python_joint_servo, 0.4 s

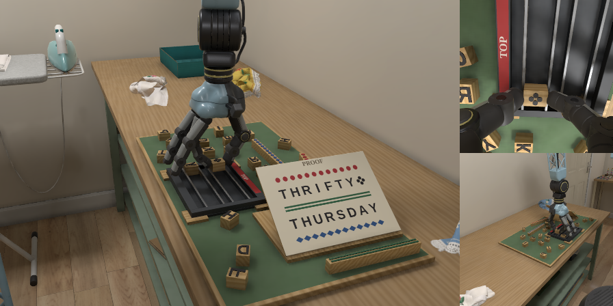R joints -45 72 -8 116 -51 -10 -108, 427 282 59, -3 -2 -100, -93 -37 3, 26, tips 0 -27 176, 30 103 172, 0 22 178, -30 103 173. Torso joints 842. Camera 452 -630 484, 0 91 -41, 100 0 1
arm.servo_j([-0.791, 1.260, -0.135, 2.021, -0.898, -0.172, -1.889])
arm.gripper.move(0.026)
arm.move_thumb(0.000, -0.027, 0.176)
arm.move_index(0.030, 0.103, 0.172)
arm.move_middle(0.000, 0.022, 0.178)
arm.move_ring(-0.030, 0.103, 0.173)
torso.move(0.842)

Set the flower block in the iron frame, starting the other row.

arm.servo_j([-0.803, 1.278, -0.142, 2.010, -0.889, -0.183, -1.887])
arm.gripper.move(0.011)
arm.move_thumb(0.000, -0.023, 0.175)
arm.move_middle(0.000, 0.015, 0.176)
